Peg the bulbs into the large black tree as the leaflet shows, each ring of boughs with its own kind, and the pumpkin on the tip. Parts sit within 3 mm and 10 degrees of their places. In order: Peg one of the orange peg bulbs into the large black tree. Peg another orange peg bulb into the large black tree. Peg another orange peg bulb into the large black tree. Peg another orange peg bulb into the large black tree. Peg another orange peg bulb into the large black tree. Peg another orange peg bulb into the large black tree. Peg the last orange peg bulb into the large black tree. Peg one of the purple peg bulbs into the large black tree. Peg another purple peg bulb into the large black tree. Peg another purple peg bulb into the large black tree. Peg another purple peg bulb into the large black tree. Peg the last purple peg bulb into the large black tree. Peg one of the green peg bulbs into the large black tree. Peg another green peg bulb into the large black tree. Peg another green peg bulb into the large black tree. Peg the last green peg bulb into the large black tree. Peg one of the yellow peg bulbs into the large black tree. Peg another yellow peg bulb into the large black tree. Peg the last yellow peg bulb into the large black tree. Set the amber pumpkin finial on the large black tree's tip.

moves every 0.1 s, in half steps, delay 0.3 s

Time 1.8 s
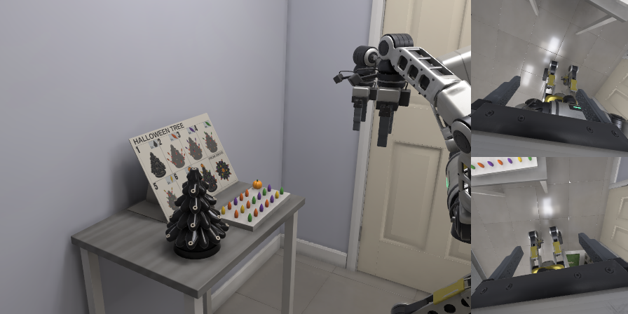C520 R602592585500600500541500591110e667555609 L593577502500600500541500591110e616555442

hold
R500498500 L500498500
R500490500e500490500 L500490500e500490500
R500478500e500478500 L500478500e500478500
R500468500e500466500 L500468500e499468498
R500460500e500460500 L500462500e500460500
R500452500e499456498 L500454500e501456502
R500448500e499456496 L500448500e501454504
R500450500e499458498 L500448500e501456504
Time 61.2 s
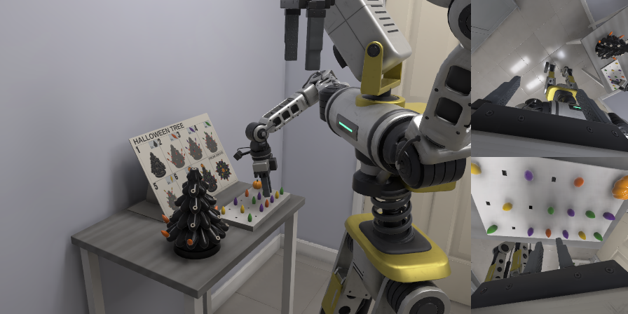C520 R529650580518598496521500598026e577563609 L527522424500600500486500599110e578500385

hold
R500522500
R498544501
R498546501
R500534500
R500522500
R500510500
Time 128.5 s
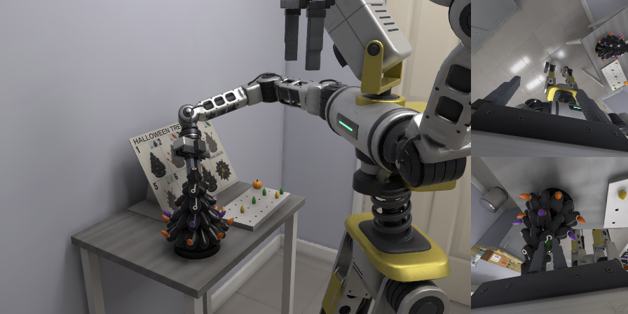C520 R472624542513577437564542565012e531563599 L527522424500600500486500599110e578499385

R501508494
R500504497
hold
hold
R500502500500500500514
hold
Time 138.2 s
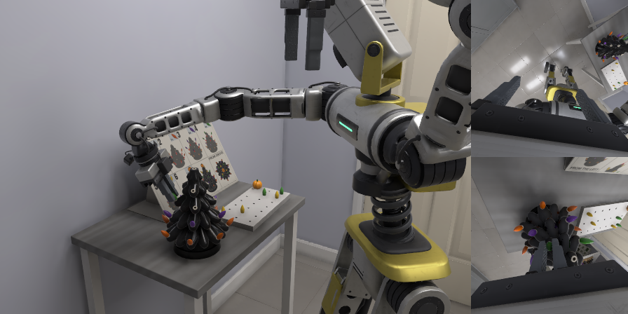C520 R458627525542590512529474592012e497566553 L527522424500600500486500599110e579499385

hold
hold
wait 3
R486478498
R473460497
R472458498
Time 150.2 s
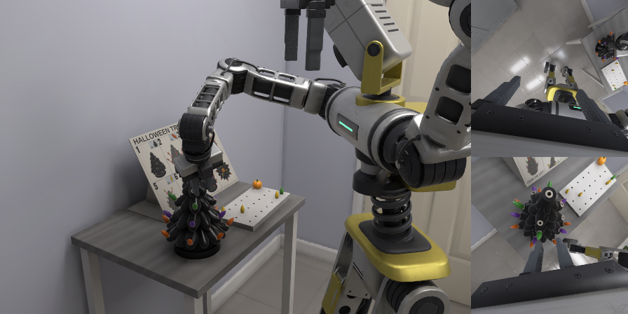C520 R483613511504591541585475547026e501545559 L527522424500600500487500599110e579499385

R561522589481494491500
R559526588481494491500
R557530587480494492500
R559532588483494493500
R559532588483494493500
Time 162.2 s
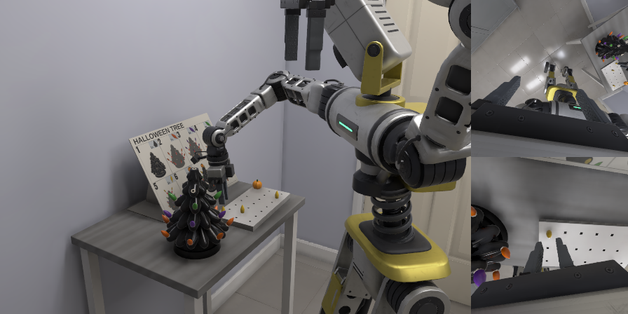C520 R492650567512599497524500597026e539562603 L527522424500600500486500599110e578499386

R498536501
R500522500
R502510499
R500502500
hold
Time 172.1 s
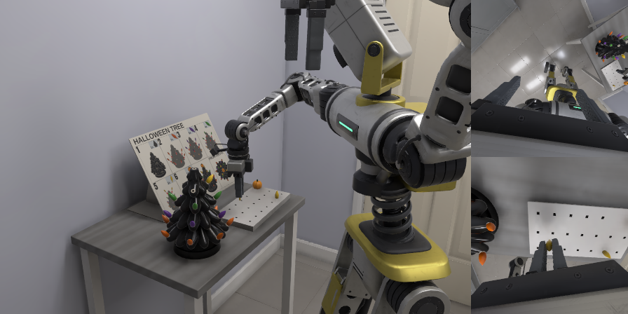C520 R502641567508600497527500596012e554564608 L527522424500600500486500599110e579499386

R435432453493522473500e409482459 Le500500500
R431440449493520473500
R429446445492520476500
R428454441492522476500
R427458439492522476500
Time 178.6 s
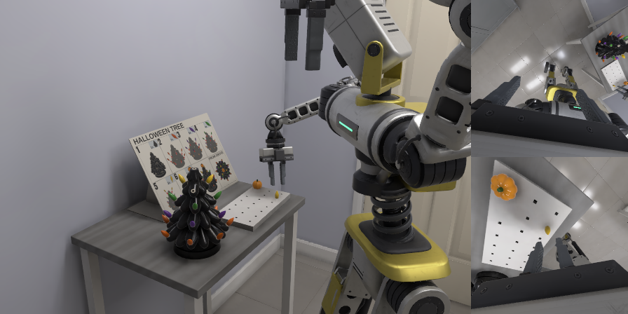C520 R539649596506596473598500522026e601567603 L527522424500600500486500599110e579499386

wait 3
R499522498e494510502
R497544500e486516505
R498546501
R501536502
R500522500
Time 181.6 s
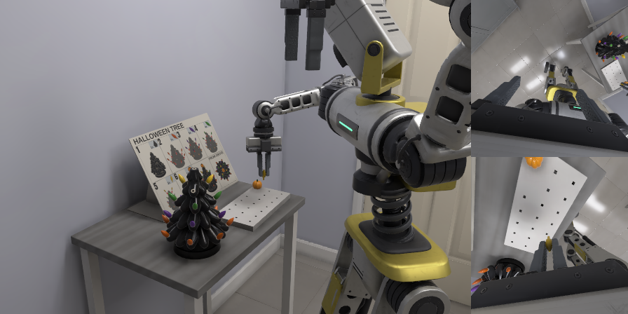C520 R524632581502599485599500512012e592566606 L527522424500600500486500599110e579499385

R437442430515514504500
R436444428515514504500
R436446428515514504500
R436450425516514506500
R437452422516514506500e372458439
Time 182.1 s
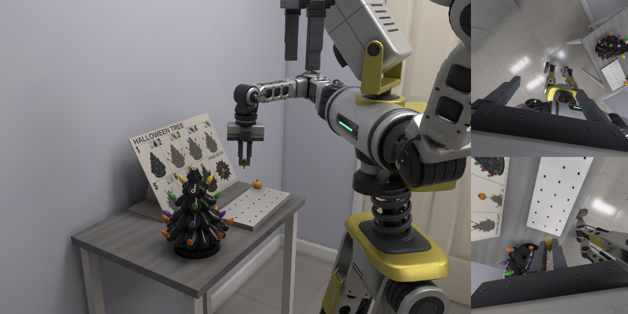C520 R507616563497600500600503500012e563563609 L527522424500600500486500599110e579499385

R436458418515514504500e379454424
R438464417517514503500e388460413
R441476412517512503500
R443490408516512506500e412466395
R451512407515512507500e429468394
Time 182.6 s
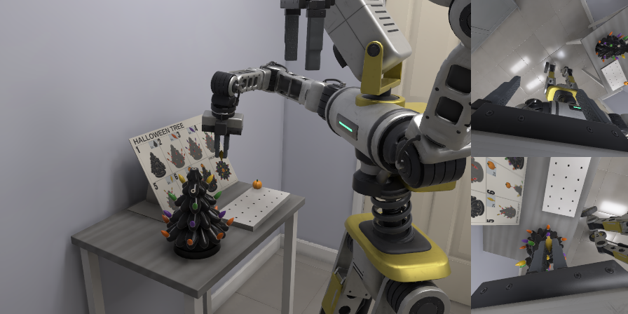C520 R489602542495599516599507488012e528554596 L527522424500600500486500599110e579499386

R459530412514510505500e441486397
R470540431510506503500e456504416
R478544452504504502500
R489540478
R498532497500500500500
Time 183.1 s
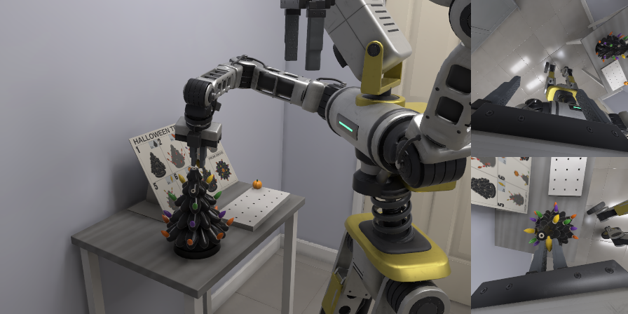C520 R474603516495594532596513477012e503547564 L527522424500600500486500599110e579499386

R499518506
R499508506
hold
R500502500
hold
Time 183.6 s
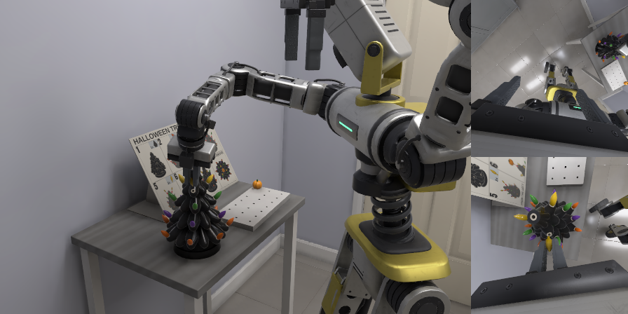C520 R472611512494594534596514476012e501550561 L527522424500600500487500599110e579499386

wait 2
R500508497
R499516496
R499516498
R500510503
R500510507
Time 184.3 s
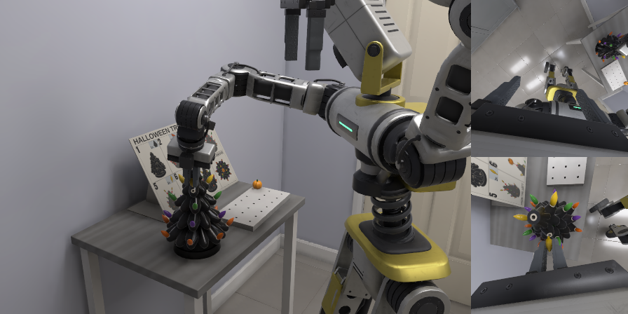C520 R472612512494594534596514476012e501551560 L527522424500600500486500599110e579499386

R501512509
R500514510
R500516510
R500510507
hold
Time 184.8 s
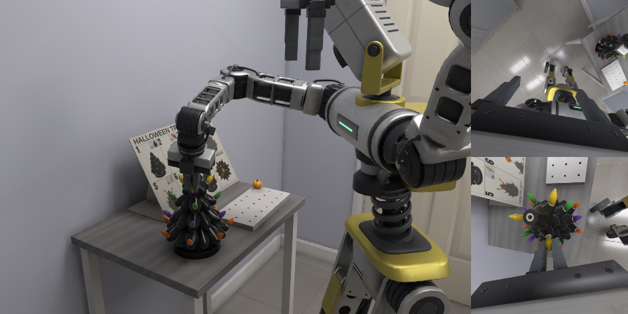C520 R472615513494594534596514476012e501552561 L527522424500600500486500599110e579499386

hold
hold
R500502500500500500514
hold
hold
hold
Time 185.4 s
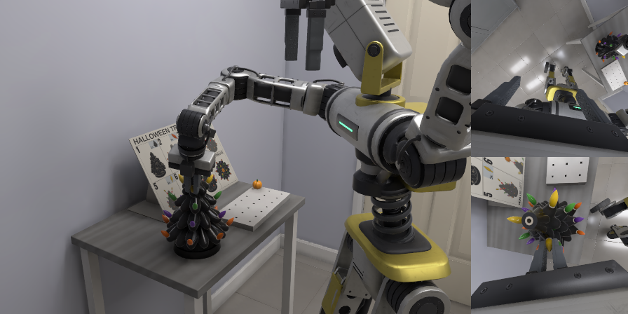C520 R472617514494594533596514476012e501553562 L527522424500600500486500599110e579499386

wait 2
R499480486500500500523
R499458471
R500450466
R502454472
R508460494500498500500
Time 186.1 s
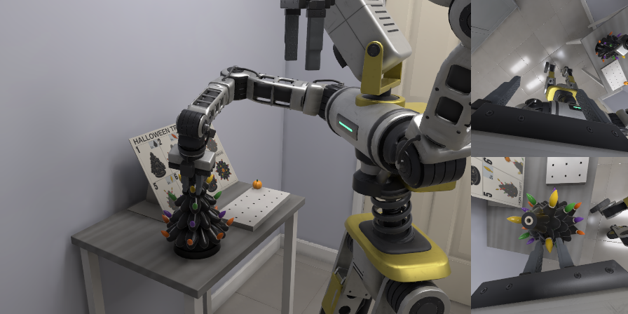C520 R472615513494594533596514476048e500551560 L527522424500600500486500599110e579499386

R517464520497498500500e515468524
R529468551496496498500e531462557
R538468574493492497500e545472583
R544476589490490497500
R545484593489488495500
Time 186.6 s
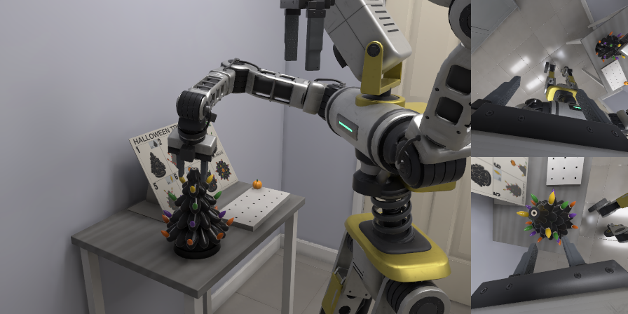C520 R474604510494594533596514477049e501546560 L527522424500600500487500599110e579499386

R546494595491488494500
R544504596492488496500
R543514597490488497500
R542522596489488495500
R541528594491488494500
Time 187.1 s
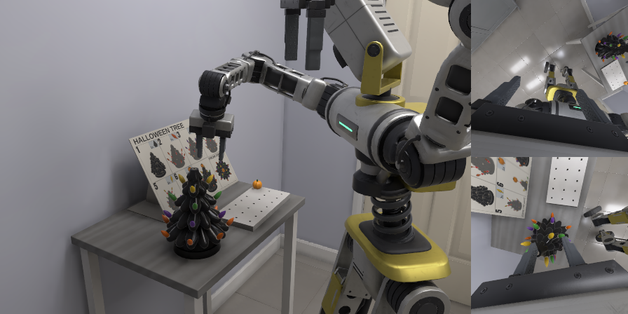C520 R485599532494597524598510485049e517545585 L527522424500600500487500599110e579499386

R541532591492488496500
R540536590490488497500
R538540591490488497500
R538544591492488496500
R537546589492488496500
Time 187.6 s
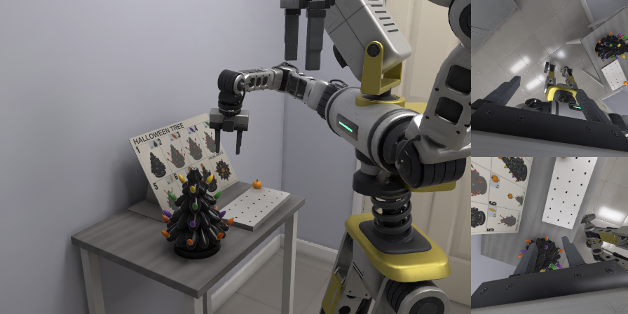C520 R497605558495599514600506496049e545558605 L527522424500600500486500599110e579499386

R536548588490488497500
R535550586489488495500e581530493
R535552586491488494500
R534554584490488497500
R534556584490488497500
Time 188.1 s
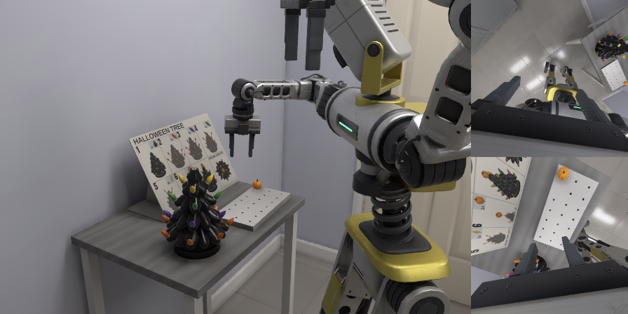C520 R507617582497600504600503507049e574568609 L527522424500600500486500599110e579499386

R532556583490488497500
R531558581492488496500e521506495
R530560577493490497500e512510496
R523554560494492499500e502506499
R518548542e496502501
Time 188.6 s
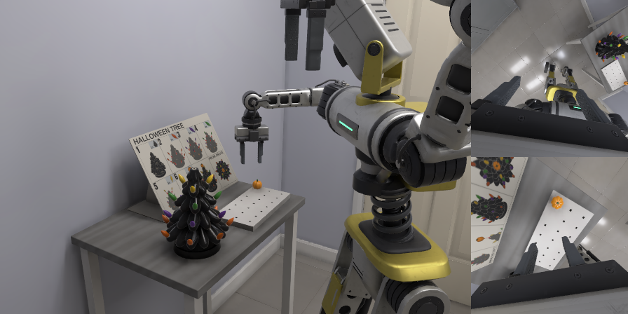C520 R517633607501600493598500518049e589572607 L527522424500600500486500599110e579499385

R508540521500498500500e496502501
R502534506e491506501
R497522500
R499510498
hold
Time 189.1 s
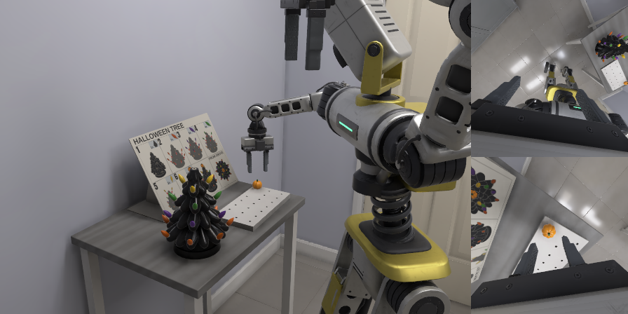C520 R522645618502599489597500523049e589573607 L527522424500600500487500599110e579499386

hold
R500500500
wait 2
R500524500
R500548500
R501552502
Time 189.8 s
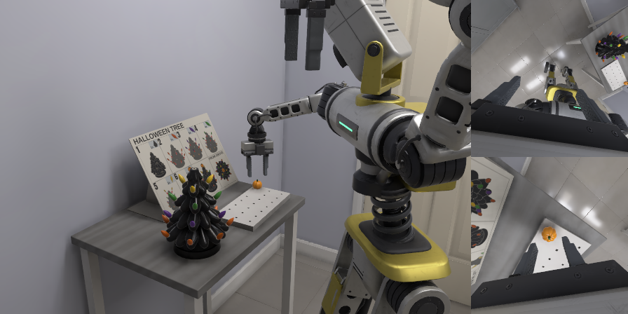C520 R522648618502599490597500523049e588573607 L527522424500600500486500599110e579499386

R500540500
R500524500
R500510500
hold
hold
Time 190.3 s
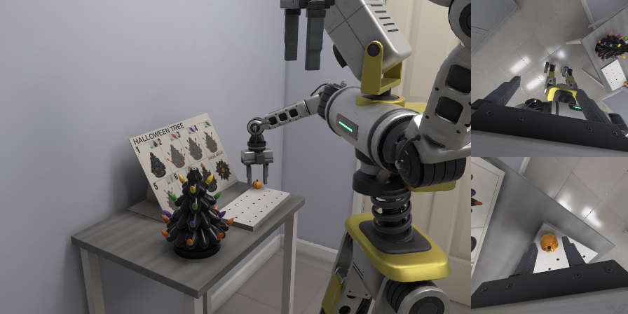C520 R522658618503599490597500523049e584573608 L527522424500600500486500599110e579499386

R500500500500500500460
R500500500500500500460
R500500500500500500460
R500500500500500500490
R500500500500500500490
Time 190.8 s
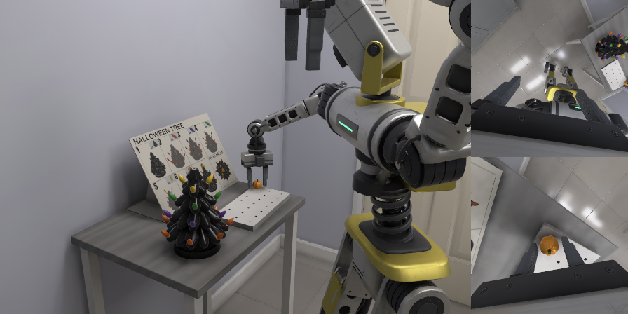C520 R522659618502599490597500523034e584573608 L527522424500600500486500599110e579499386

R500500500500500500490
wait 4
R500476500e510506497
R500450500e519502496
R499428498e524498495
R498416494e524494495
R488418477499502498500e509494499
R476426456499504498500e494496502
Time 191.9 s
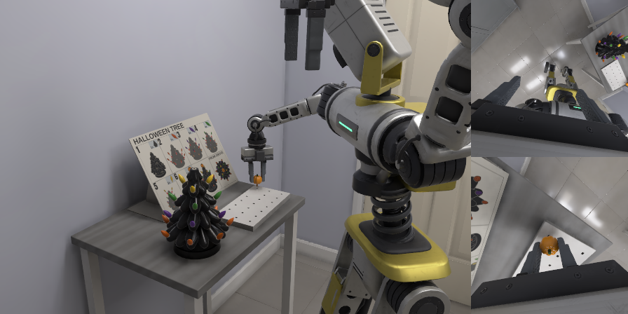C520 R522650618502599490597500523032e587573607 L527522424500600500486500599110e579499386

R459440433500506500500
R450450417500506500500
R446458408499506498500
R447464405499506498500
R447466405498506501500
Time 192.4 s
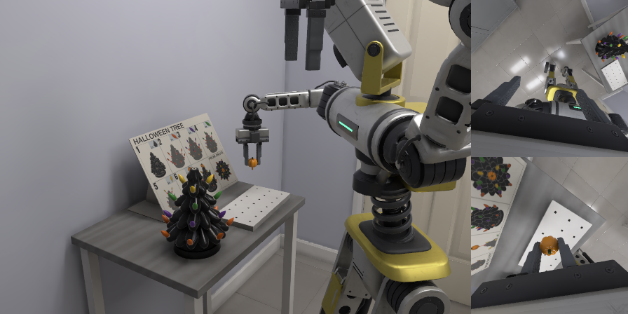C520 R516633607502600490598500520032e587572607 L527522424500600500486500599110e579499386

R445464406498506501500
R445460406498506501500
R448458407500506500500
R449456409500508500500
R449454409498506501500
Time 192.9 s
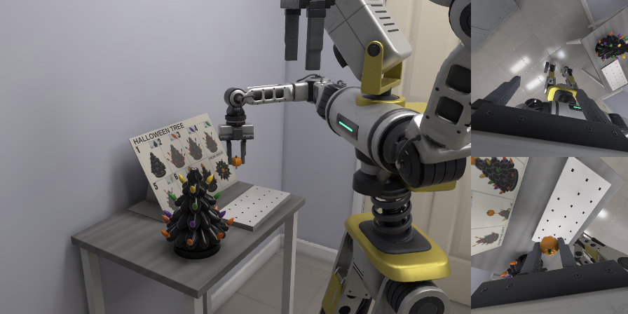C520 R499622580502599490599500514032e566566610 L527522424500600500486500599110e579499386

R450452410498506501500
R452450409500506500500e413460469
R453446411500506500500e416452462
R453442413498506501500
R456442416498506501500
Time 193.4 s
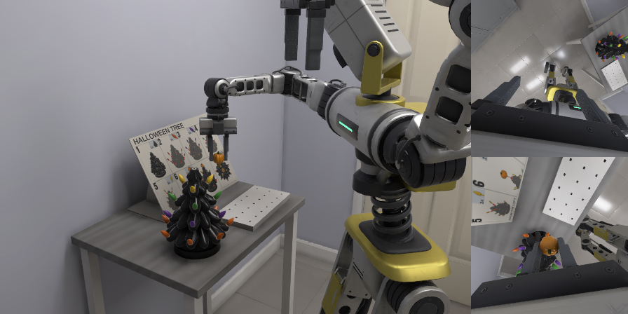C520 R487611558501599490600500508032e548560606 L527522424500600500486500599110e579499386

R459446419500506500500
R468458432
R477476448
R487496468498500501500
R496512484
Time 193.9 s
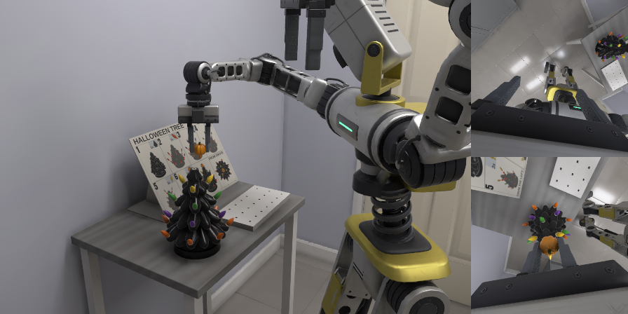C520 R475595534501600490600499503032e524547591 L527522424500600500486500599110e579499386

R498514494
R500508497
hold
R500500500
hold
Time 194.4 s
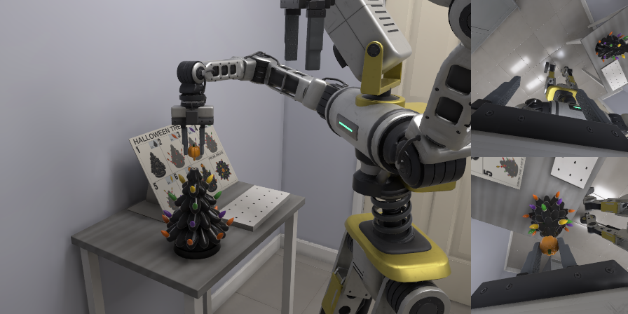C520 R473596529500599490600500503032e520546588 L527522424500600500487500599110e579499386

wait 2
R499508488
R499516478
R502518482
R501516492
R502514499
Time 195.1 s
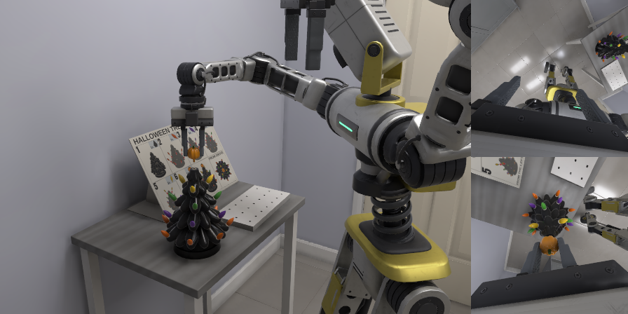C520 R473597527500599490600500503032e520546588 L527522424500600500486500599110e579499386

R500514500
R500518500
R500518500
R500512500
hold
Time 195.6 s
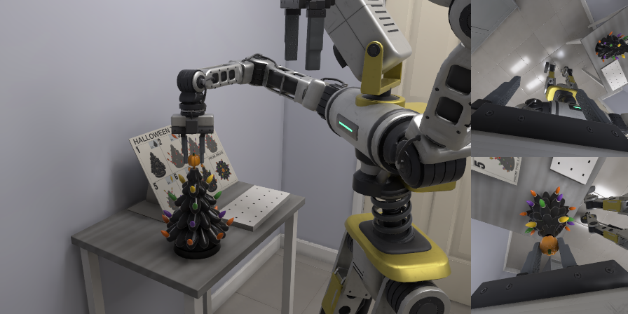C520 R473601525500599490600500503032e518547587 L527522424500600500486500599110e579499386

hold
hold
R500502500500500500517
hold
hold
hold
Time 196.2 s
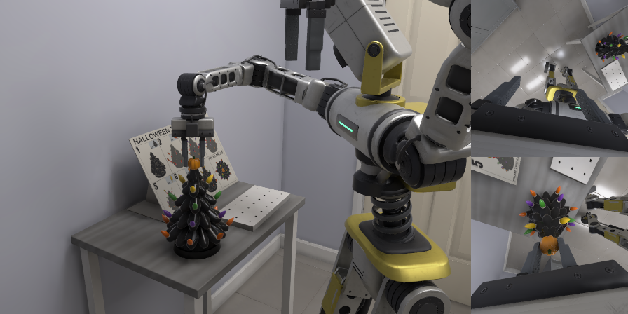C520 R473603525500599490600500503032e518548587 L527522424500600500486500599110e579499386

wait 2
R500478500
R500454500e503480498
R500442500e505472496
R503446500
R514460502
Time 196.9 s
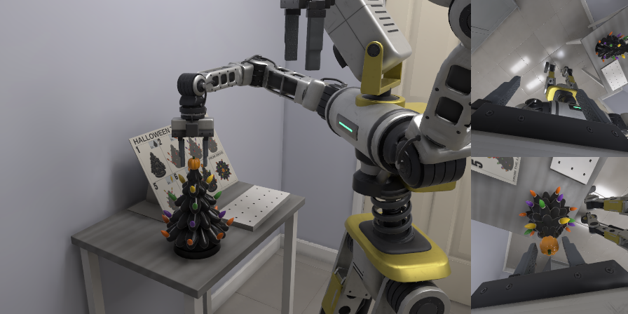C520 R473602525500599490600500503049e518548587 L527522424500600500486500599110e579499386

R531472502
R558480505
R579484507500500500539
R590484509
R589484510
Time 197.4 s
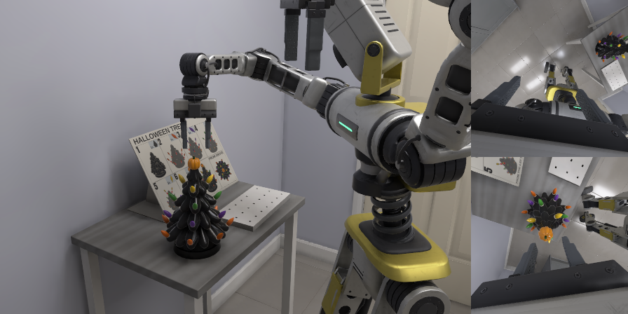C520 R478589526500599490600500503049e522543589 L527522424500600500486500599110e579499386

R572488507
R551492505
R528496502
R513498501
hold
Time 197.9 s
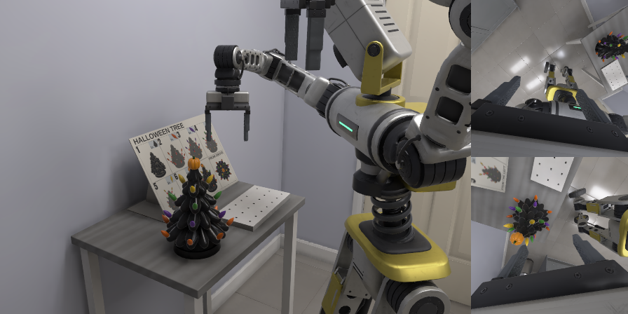C520 R499585528499599490600501503088e532545597 L527522424500600500486500599110e579499386

hold
hold
R500500500
hold
hold
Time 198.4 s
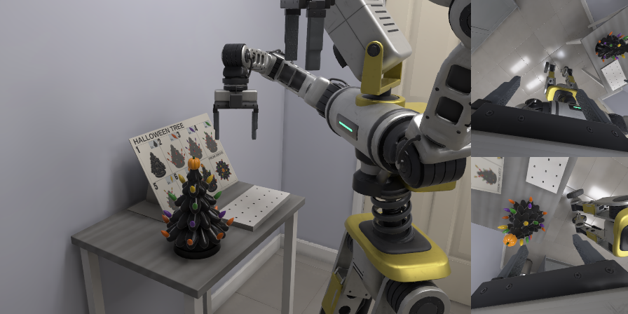C520 R501585528500599490600501503088e532545597 L527522424500600500486500599110e579499386

hold
hold
hold
hold
hold
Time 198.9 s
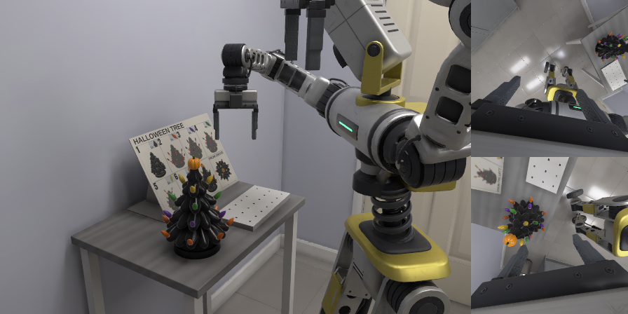C520 R501585528500599490600500503088e532545597 L527522424500600500486500599110e579499386

done
